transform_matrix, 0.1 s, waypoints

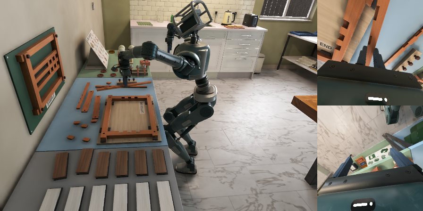R 242 -388 187, 0 0 -100, 0 100 0, 110. L 458 239 88, 1 -1 -100, 59 -81 1, 20. Base. Camera -7 1519 712, 14 -85 -50, -98 -19 5
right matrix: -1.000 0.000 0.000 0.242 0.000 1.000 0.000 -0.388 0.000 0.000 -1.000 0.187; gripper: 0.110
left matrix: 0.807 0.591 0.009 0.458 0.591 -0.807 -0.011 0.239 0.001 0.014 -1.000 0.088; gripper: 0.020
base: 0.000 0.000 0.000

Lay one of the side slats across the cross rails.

left matrix: 0.701 0.713 0.011 0.452 0.713 -0.701 -0.008 0.248 0.002 0.013 -1.000 0.089; gripper: 0.000
